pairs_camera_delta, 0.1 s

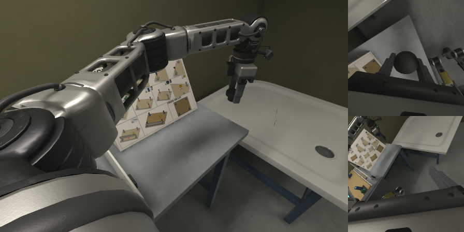R 362 147 -35, 0 -4 100, 96 27 1, 110. L 209 -74 559, 1 78 62, 2 62 -78, 52. Base. Head 50 38. Camera 1231, 0 -79 -62

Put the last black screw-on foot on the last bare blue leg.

R: position x=+0 y=+0 z=+0 | L: position x=-30 y=+3 z=-22 rotation rx=-0.3 ry=-5.9 rz=-4.3 grip=-10 | base forward=+0 left=+0 turn_left=+0.0
